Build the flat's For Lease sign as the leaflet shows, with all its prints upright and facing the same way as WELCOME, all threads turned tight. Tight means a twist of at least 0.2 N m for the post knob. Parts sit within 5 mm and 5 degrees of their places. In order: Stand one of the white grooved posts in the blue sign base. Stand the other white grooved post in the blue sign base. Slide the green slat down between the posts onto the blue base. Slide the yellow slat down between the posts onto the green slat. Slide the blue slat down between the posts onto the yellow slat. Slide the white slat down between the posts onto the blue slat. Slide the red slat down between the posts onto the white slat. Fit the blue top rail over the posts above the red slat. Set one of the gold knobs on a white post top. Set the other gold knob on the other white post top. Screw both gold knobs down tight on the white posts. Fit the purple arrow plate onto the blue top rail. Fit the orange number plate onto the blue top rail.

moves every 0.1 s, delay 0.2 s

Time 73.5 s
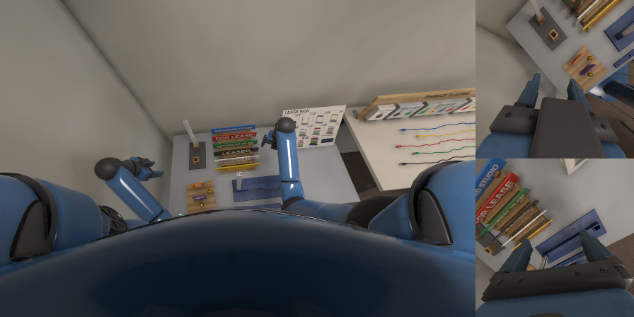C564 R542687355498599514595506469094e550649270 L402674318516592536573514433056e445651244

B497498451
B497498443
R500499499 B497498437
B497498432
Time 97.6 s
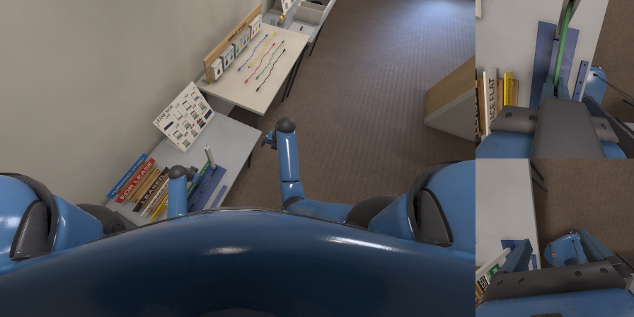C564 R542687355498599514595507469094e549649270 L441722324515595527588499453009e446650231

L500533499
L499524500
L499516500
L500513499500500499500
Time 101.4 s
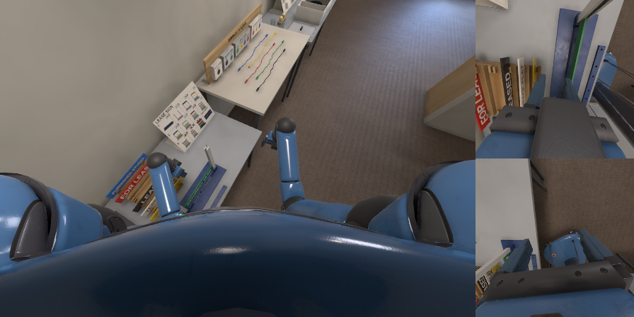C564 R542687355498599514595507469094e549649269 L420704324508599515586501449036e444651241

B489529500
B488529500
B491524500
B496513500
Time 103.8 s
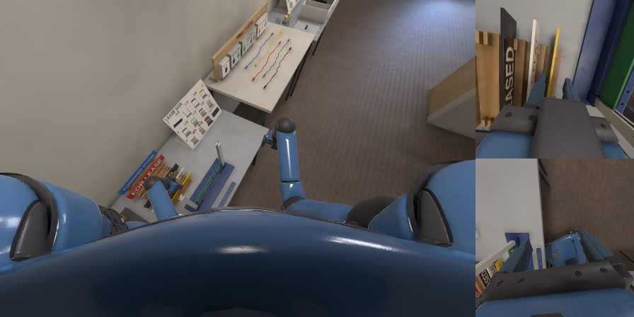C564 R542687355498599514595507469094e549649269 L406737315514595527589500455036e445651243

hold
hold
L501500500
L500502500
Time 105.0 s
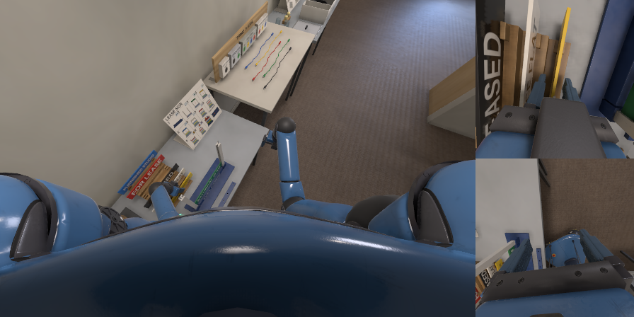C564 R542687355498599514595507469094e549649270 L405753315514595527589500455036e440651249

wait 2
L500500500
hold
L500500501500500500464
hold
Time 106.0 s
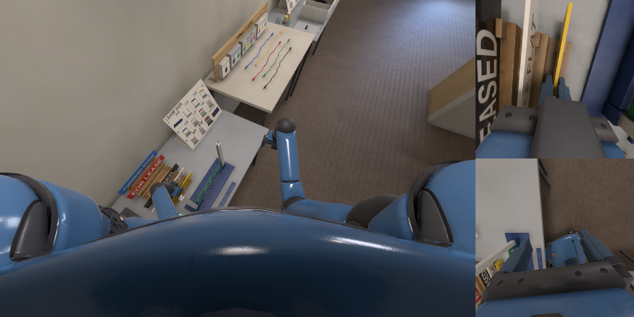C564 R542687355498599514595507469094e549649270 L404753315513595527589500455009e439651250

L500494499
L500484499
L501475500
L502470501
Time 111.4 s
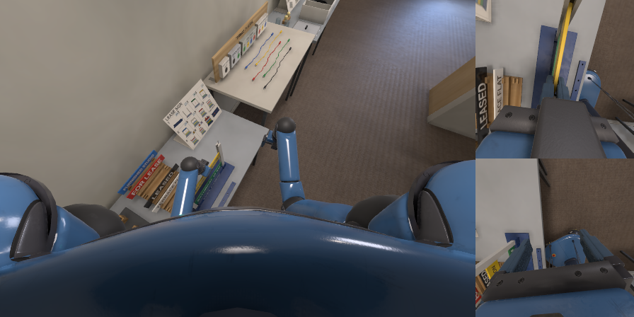C564 R542687355498599514595507469094e549649270 L455715330514595527589500454009e442651234

L500521500
L500514500
L500511500
L500510499
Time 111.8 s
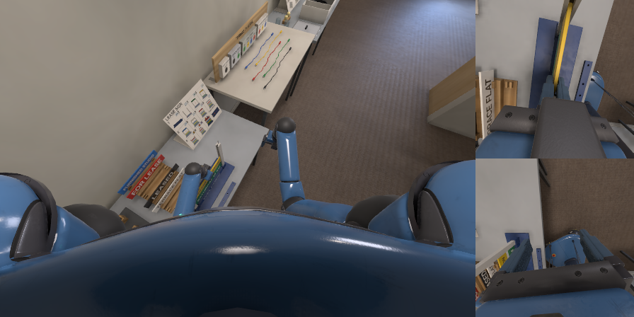C564 R542687355498599514595507469094e549649270 L455725330514595527589500454009e443651236

L500506500
hold
hold
L500500500
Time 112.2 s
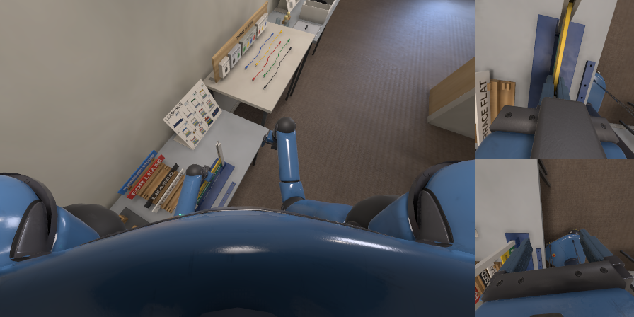C564 R542687355498599514595507469094e549649270 L455728330514595527589500454009e443651237

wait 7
L500500500500500500527
hold
hold
hold
hold
hold
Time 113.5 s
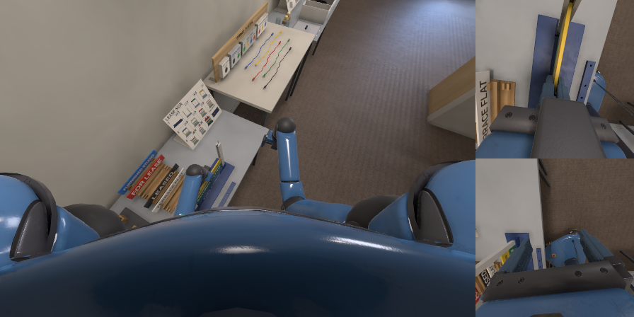C564 R542687355498599514595507469094e549649270 L455728330514595527589500454014e443651237

hold
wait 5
L500497500
L500489499
L498480499
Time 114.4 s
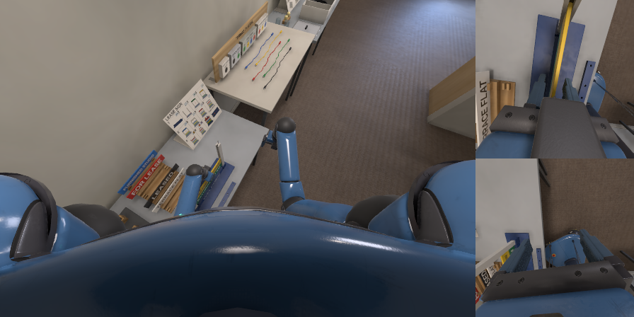C564 R542687355498599514595507469094e549649270 L455728330514595527589500454036e443651237

L493472500
L485469501500499499500
L471471502
L457474503501500500500
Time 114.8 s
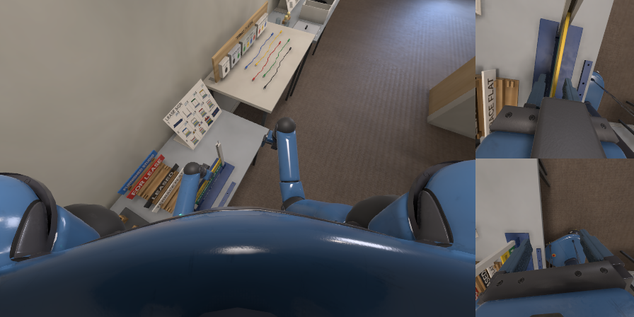C564 R542687355498599514595507469094e549649270 L452716330514595527589500454036e443651234

L449475504502500500500
L445476504502500500500
L443480505502500500500
L441484506502500500500
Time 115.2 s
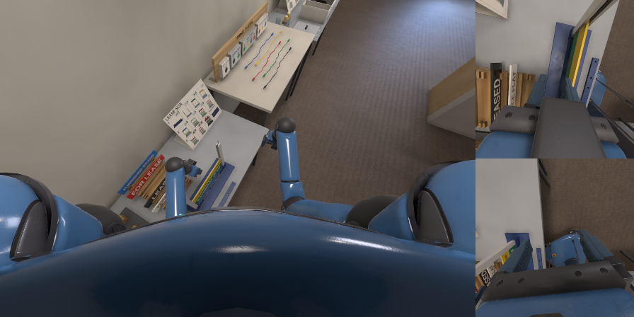C564 R542687355498599514595507469094e549649270 L434706331515594529589500454036e445651237

L440489506502500499500
L439492506502500499500
L438495506502500500500
L438497506502500500500
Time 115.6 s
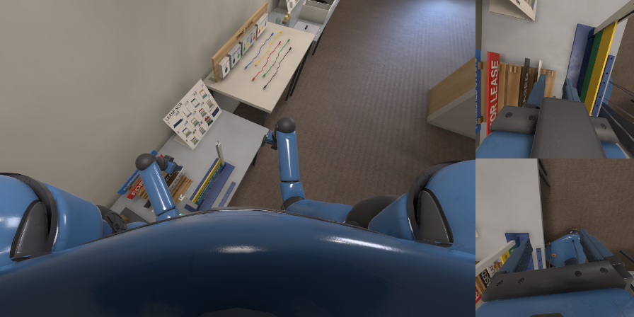C564 R542687355498599514595507469094e549649270 L404699333517593533589500454036e440651249

L439497506502500499500
L439497505
L439497505501499500500
L440497505501499500500
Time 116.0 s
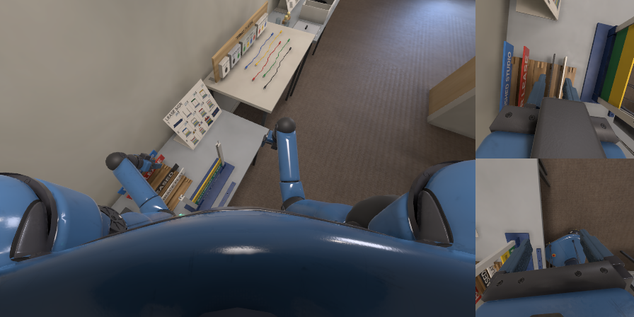C564 R542687355498599514595507469094e549649270 L377698335518592536589500454036e425648261

L444496505501499500500
L450496504501499500500
L463498503
L477498502
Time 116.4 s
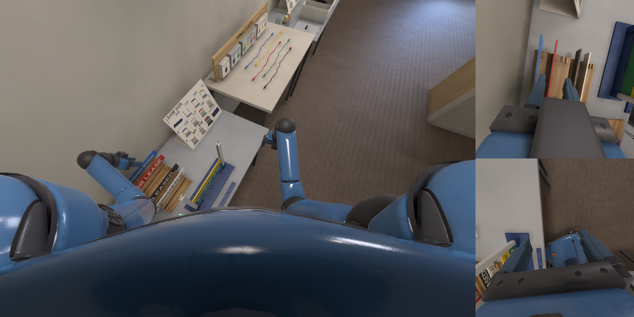C564 R542687355498599514595507469094e549649270 L352697337519591538589500455036e407640270

L489498501
hold
hold
hold
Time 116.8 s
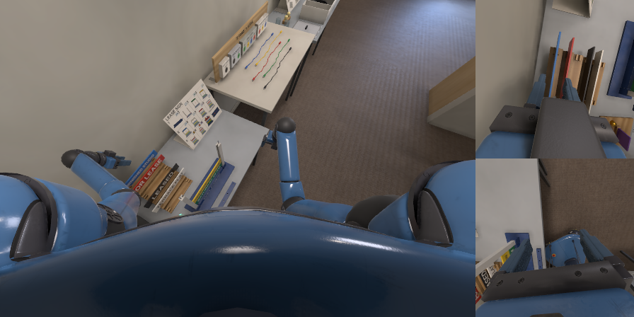C564 R542687355498599514595507469094e549649270 L346696338519591538589500455036e402637272

hold
hold
L501501500
hold
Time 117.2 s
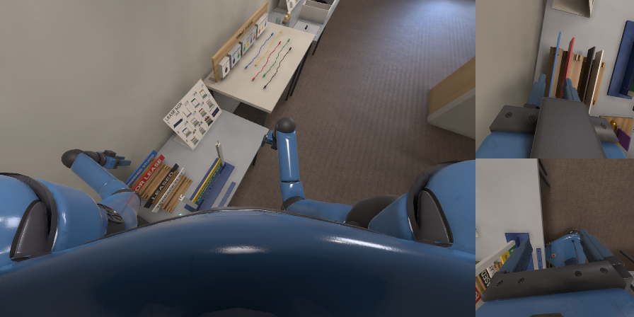C564 R542687355498599514595507469094e549649270 L346696338518591538589501455036e402637272

hold
hold
R500502500 L500502500
R500509500e500509500 L500509500e500509500
R500517500e500518500 L500517500e500518500
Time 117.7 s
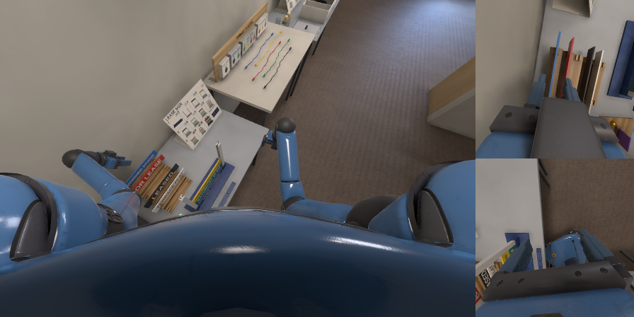C564 R542687355498599514595507469094e549649270 L346697338518591538589501455036e402636272

R500523500e500522499 L500523500e500522500
R500524500e500521499 L500524500e500521500
R500523500e500520499 L500523500e500520500
R500520500e500520500 L500520500e500520500
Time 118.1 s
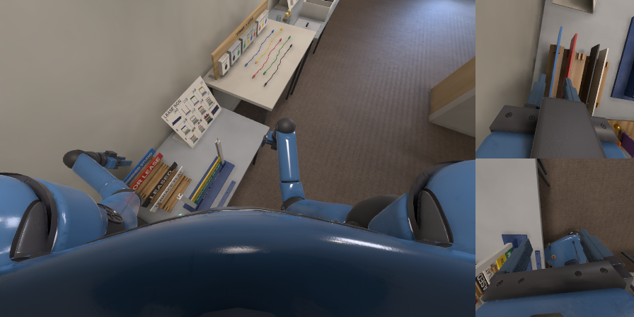C564 R542688355498599514595507469094e549649269 L346698338518591538589501455036e402637272

R500517499e500520500 L500517500e500520500
R500512499e500519501 L500512500e501520499
hold
hold
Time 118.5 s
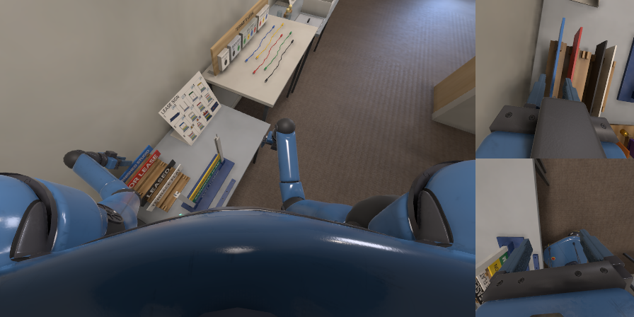C564 R542687355498599514595507469094e549648269 L346696338518591538589501455036e402636272

hold
hold
hold
L500510500501500500500
L500519500
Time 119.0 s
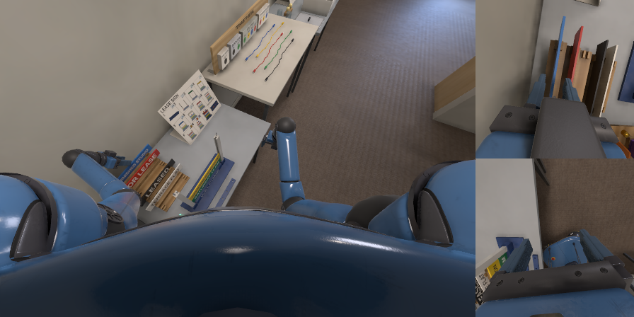C564 R542687355498599514595507469094e549649270 L346696338518591538589501455036e402637272

L500522500
L500521500
L500520500
L500517500
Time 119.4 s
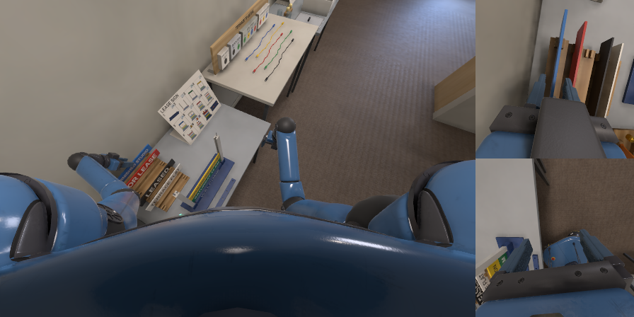C564 R542687355498599514595507469094e549649270 L346704338518590538589501455036e401636273

L500509500
L500503500
hold
hold
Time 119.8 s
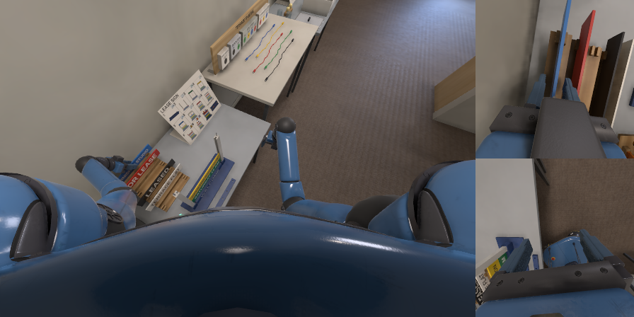C564 R542687355498599514595507469094e549649270 L346710338518590538589501455036e400635273

L501499500500500500464
hold
hold
hold
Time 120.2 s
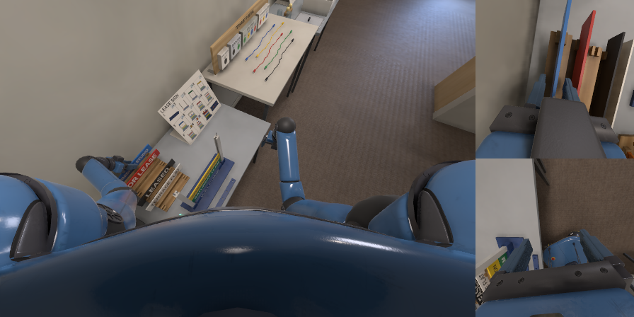C564 R542687355498599514595507469094e549649270 L346710338518590538589501455028e400635273

hold
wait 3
R500498500 L500498499
R500491500e500492500 L500491499e500491500
R500482500e500482500 L500482500e499482500
